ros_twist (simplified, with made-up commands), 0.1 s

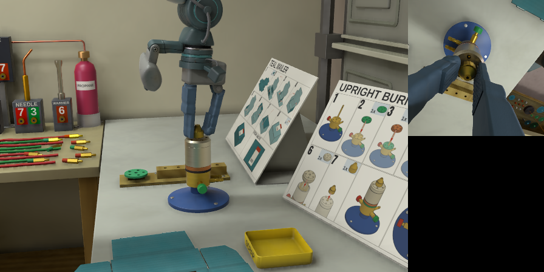R 622 -134 158, -8 2 -100, -97 22 8, 24. Base. Camera 97 -1012 427, 52 82 -26, 84 -54 -1

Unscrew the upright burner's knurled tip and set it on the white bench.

twist: {linear: {x: 0.006, y: -0.022, z: 0.010}, angular: {x: -0.04, y: -0.06, z: 2.01}}
gripper: {position: 0.000}
cmd_vel: {linear: {x: 0.000, y: 0.000}, angular: {z: 0.00}}
